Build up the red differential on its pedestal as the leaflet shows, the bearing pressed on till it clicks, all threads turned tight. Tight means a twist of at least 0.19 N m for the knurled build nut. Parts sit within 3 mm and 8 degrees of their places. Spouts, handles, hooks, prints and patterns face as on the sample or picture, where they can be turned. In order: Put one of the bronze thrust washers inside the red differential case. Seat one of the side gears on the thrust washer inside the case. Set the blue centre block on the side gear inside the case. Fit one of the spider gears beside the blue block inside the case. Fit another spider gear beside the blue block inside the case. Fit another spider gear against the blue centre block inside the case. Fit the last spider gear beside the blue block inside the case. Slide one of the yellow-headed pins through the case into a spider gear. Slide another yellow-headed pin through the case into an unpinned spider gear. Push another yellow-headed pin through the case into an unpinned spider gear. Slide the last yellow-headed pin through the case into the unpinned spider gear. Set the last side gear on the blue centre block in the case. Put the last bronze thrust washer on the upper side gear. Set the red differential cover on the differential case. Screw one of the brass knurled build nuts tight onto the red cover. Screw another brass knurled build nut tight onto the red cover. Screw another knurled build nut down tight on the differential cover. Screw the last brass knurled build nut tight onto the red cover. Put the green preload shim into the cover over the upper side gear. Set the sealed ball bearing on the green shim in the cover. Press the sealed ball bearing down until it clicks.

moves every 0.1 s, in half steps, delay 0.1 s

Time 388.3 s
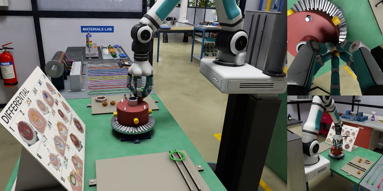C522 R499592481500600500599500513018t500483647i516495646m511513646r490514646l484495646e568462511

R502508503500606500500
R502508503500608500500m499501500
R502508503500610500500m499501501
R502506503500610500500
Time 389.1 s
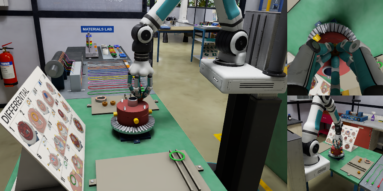C522 R499592481500600500516500401018t500483646i516495646m511513647r490514647l484495646e569461511

R502508503500608500500
R502508503500608500500
R502508503500610500500m499502500
R502508503502610499500l499500501
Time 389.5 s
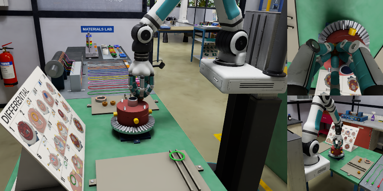C522 R499592481500600499442499418018t500483646i516495647m510513647r490513647l484494646e569462511

R502508503502608499500
R502508503500608500500t500501500
R502508503500608500500i501500500
R502508503499608498500
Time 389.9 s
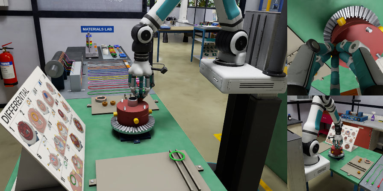C522 R499592481499600500402499482018t500483646i516495647m509514647r490514647l484494647e569462511

R502508503499608498500
R502508503500610500500m500501500l499501501
R502508503500610500500i501500501
R502508503499608498500
